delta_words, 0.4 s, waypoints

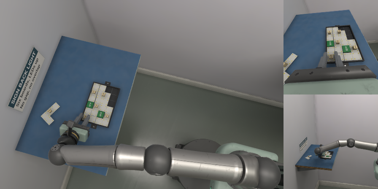R -257 999 185, 20 64 74, 97 -1 -25, 23. Base. Camera 1983, 0 96 28, 100 0 0

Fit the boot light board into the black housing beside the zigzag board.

R left 15 up 30 ccw 6 open 15 B500500500
